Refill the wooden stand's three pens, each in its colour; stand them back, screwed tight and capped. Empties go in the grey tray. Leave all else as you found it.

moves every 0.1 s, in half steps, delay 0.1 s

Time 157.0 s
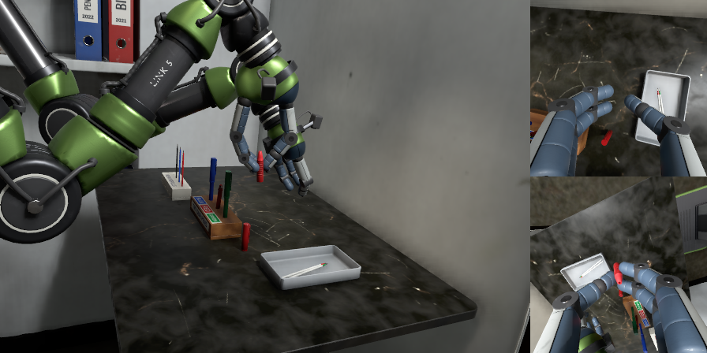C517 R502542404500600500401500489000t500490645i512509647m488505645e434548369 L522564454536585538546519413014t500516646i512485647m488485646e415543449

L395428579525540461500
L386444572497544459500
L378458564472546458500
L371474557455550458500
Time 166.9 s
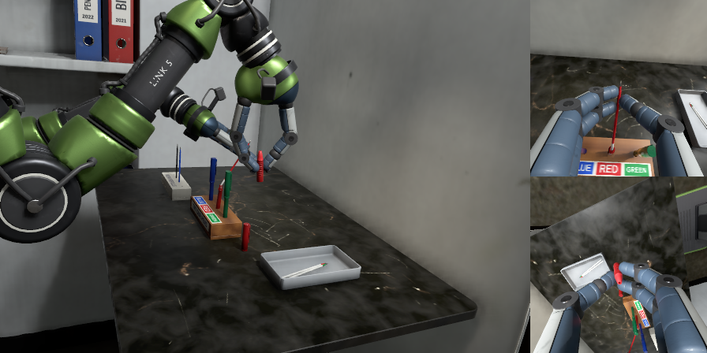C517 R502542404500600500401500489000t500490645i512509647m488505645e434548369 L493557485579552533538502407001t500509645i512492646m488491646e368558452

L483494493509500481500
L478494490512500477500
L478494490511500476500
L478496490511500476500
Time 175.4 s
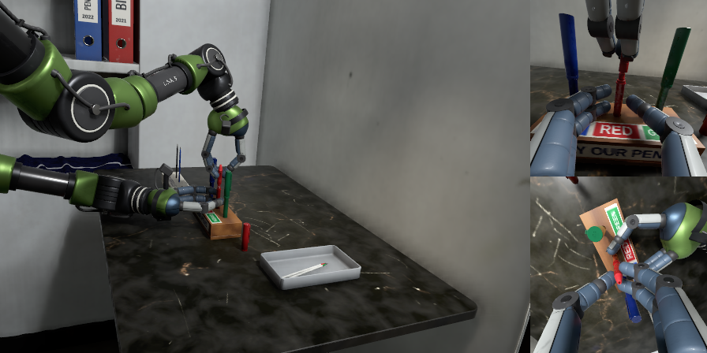C517 R482571483491600498401491489000t500490645i512509647m488505645e430528407 L480588482592500539539500408018t500518645i512483647m488483647e348557443

Rt500502500i500497499 L497496499
Rt500499500i500499500
Rt500499500i500502500m500502500 L497496499502500499500
Rt500497500i500503500m500503500
Rt500497499i500504499m500504500 Lt500496500i500505500m500504500
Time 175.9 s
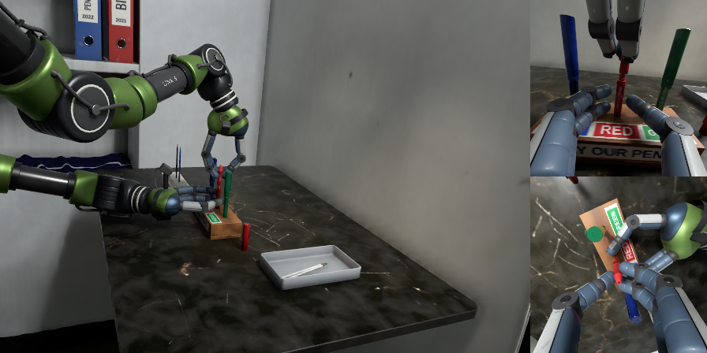C517 R482571483491600498401491489002t500489646i512510647m488505645e430528407 L480587482592500539539500408018t500518645i512483647m488483647e348557443

Li500506500m500505500
Rt500499500i500502500m500504501 Lt500496500i500506500m500505500
Rm500504501 Lt500496501i500506500m500505500
Rm500504501 Lt500496501i500506500m500505500
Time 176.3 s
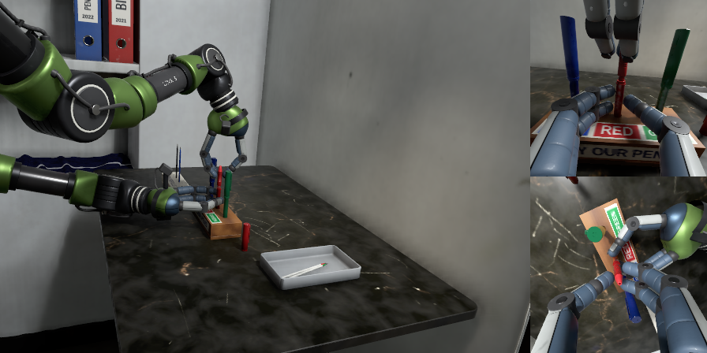C517 R482571483491600498401491489008t500486645i512514646m488509645e430528407 L480587482592500539539500408010t500514645i512488647m488487647e348557443

Lt500500499i500504500m500505500
L499498498t500497498i500503498m500502499
Lt500496498
L499500498
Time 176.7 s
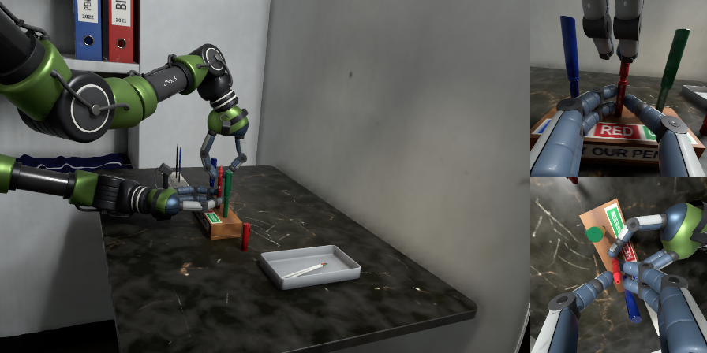C517 R482571483491600498401491489010t500486645i512514647m488513646e430528407 L480587482592500539539500408007t500514646i512491648m488490647e348557443

Ri500499500 L499508498i500502499
L499516498
L499516498
R499500498
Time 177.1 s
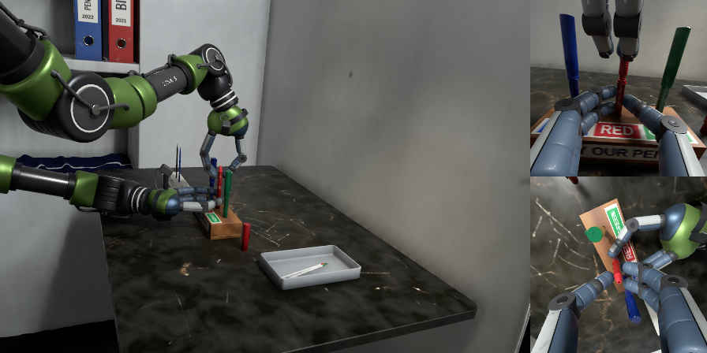C517 R482571483491600498401491489010t500486645i512514647m488513646e430528407 L480588482592499539539500408006t500513645i512490647m488489647e349557443

hold
hold
hold
hold
hold
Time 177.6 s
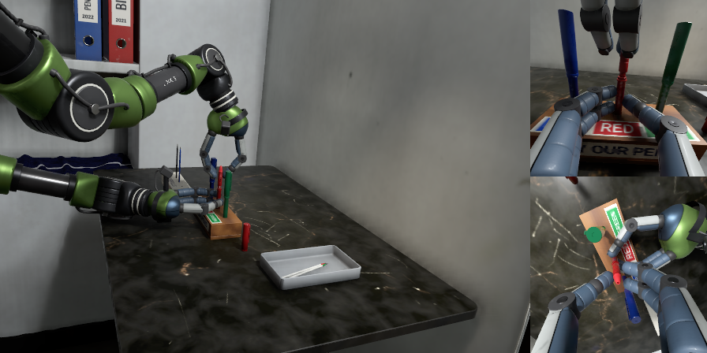C517 R482571483491600498401491489010t500486645i512513647m488513646e430528407 L480588482592499539539501408006t500513645i512490647m488489647e349557443

R503510495503500491500 Lt500494498i500506498m500505498
R501520491507500481500 Lt500488495i500510496m500509496
R490522488505500482500 Lt500484492i500514494m500513494
R479512488
R488504481 Lt500485493
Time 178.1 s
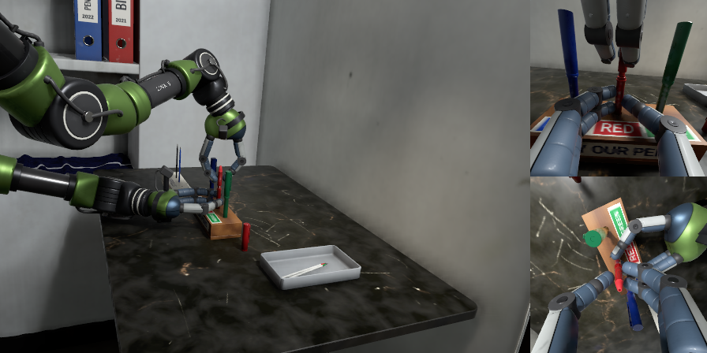C517 R482574482498600500401498489010t500486645i512513647m488513646e427531404 L480588482592500539539501408004t500511645i512490647m488490646e349557443

R505500475501500497500 Lt500486494
R526500483 Li500515494
R537500499
R529498520
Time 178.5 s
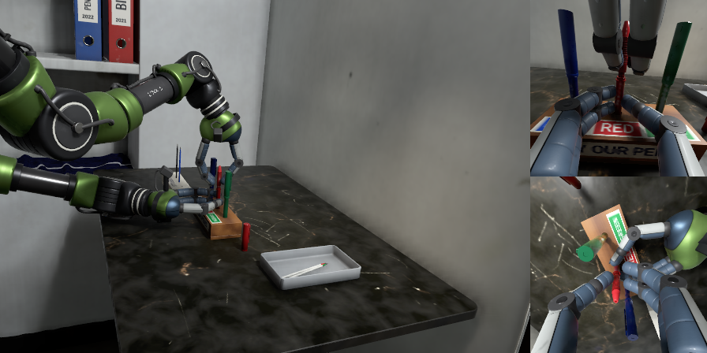C517 R481574480500600500401500489010t500485646i512513647m488513646e426534402 L480588482592499539539501408004t500511644i512490647m488490646e349557443

R513498536
R487498533
R469498522m500497499
R462498499m500499500
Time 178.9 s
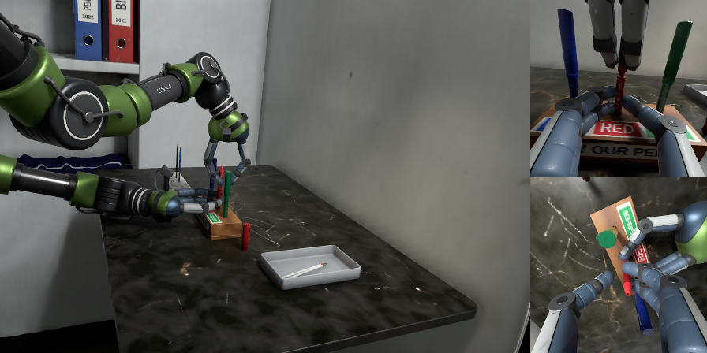C517 R485574483500600500401500489011t500486646i512513647m488514647e428530405 L480588482592500539539501408004t500511645i512490647m488490646e349557443

R467498477
R488500462
R511500461
R530502476
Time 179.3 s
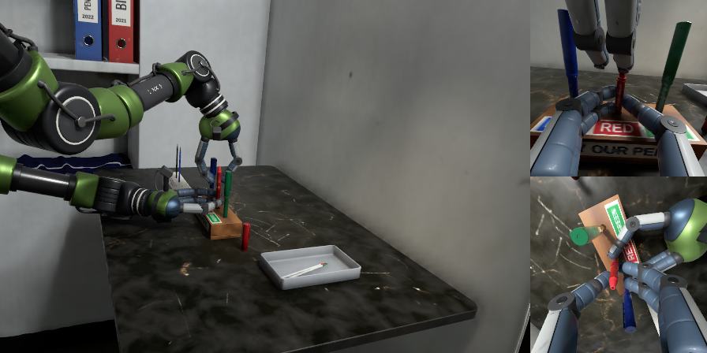C517 R480574482501600500401501489012t500484646i512514647m488514647e426533403 L480588482592499538538501408004t500511645i512491647m488490646e349557443

R537500497
R529498520
R513498534
R487498533m500497499
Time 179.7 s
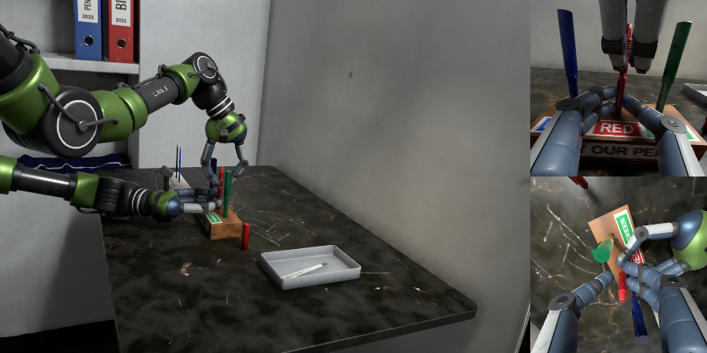C517 R484574480500600500401500489012t500486646i512513647m488516647e428533403 L480588482592500539539501408004t500511645i512491647m488490646e349557443

R469498522m500496499
R462498499m500499500
R468498479
R489500464
